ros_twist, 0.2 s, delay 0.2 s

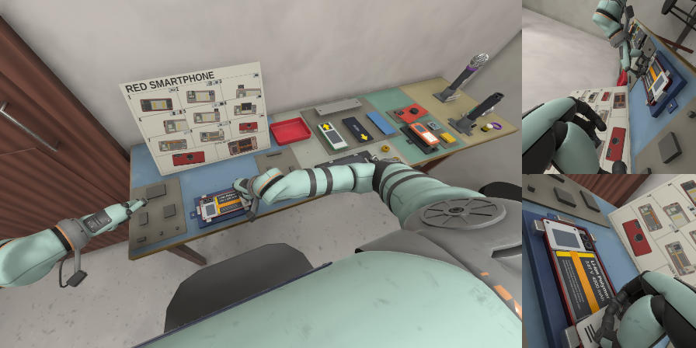R 356 -71 16, 1 1 -100, 88 48 1, 0, tips 15 34 87, 16 45 88, 5 36 59. L 364 208 112, 48 -23 -85, -24 89 -38, 27, tips 13 -12 90, 13 -67 91, 5 -37 62. Base. Head -20 54. Camera 89 -23 583, 49 -20 -85, -34 -94 2

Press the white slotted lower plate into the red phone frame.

right_twist: {linear: {x: 0.011, y: -0.075, z: 0.094}, angular: {x: 0.01, y: 0.00, z: -0.24}}
right_gripper: {position: 0.033}
right_thumb: {thumb_x: -0.004, thumb_y: -0.101, thumb_z: 0.017}
right_index: {index_x: -0.007, index_y: 0.089, index_z: 0.013}
right_middle: {middle_x: 0.000, middle_y: 0.000, middle_z: 0.000}
left_twist: {linear: {x: 0.002, y: 0.000, z: 0.000}, angular: {x: 0.00, y: 0.00, z: 0.00}}
left_gripper: {position: 0.027}
left_thumb: {thumb_x: 0.000, thumb_y: 0.000, thumb_z: 0.000}
left_index: {index_x: 0.000, index_y: 0.000, index_z: 0.000}
left_middle: {middle_x: 0.000, middle_y: 0.000, middle_z: 0.000}
cmd_vel: {linear: {x: 0.000, y: 0.000}, angular: {z: 0.00}}
head: {pan: 0.00, tilt: 0.00}
